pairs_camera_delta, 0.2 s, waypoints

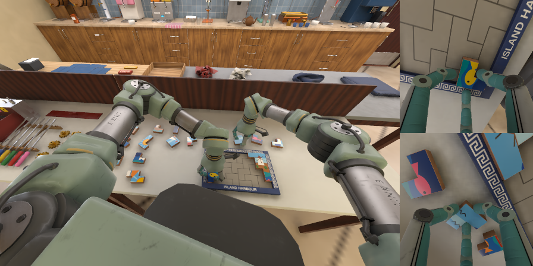R 226 40 725, 0 66 75, -93 28 -24, 30, tips 0 -23 146, 20 11 146, -20 12 146. L 52 177 591, 1 66 75, 64 57 -52, 41, tips 0 29 147, 25 -14 147, -24 -15 146. Base. Head 19 48. Camera 588, 0 -66 -75

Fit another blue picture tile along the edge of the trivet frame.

R: position x=-1 y=-2 z=-3 grip=-15 thumb thumb_x=+0 thumb_y=+12 thumb_z=-5 index index_x=-15 index_y=-8 index_z=-7 middle middle_x=+15 middle_y=-9 middle_z=-8 | L: position x=+0 y=-2 z=-2 grip=+1 thumb thumb_x=+0 thumb_y=+0 thumb_z=+0 index index_x=+0 index_y=+0 index_z=+0 middle middle_x=-1 middle_y=+0 middle_z=+0 | base forward=+0 left=+0 turn_left=+0.0 | head pan=-0.1 tilt=+0.0
